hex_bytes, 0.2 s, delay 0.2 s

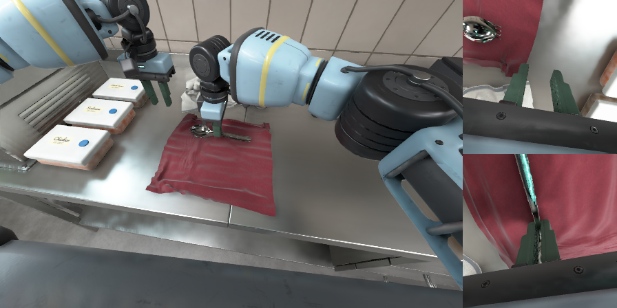R -41 364 365, -1 100 0, -15 0 -99, 6. L -201 290 414, 1 100 0, -99 1 17, 31. Base. Head 6 53. Camera 393, 0 79 61, 100 0 0

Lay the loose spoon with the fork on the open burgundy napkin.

7FE7F4824800800800FED800800800800800800B75800800800800800
